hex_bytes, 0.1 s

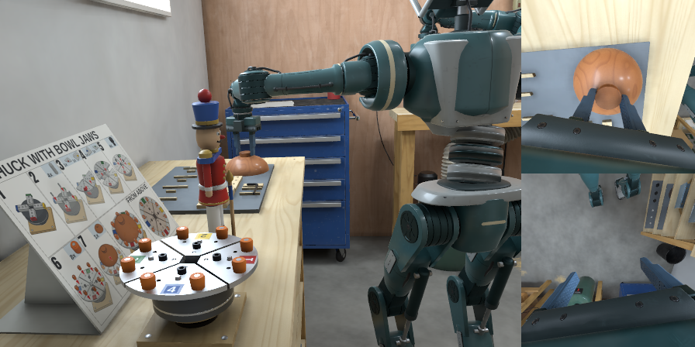R 576 120 1584, 0 100 0, -99 0 -14, 110. L -71 324 1493, 1 100 -1, 91 -1 -41, 43. Base. Camera 403, -1 26 97, 100 6 0

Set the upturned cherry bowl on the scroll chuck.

8008008008008008000007FE80279D800800800B3D800800800
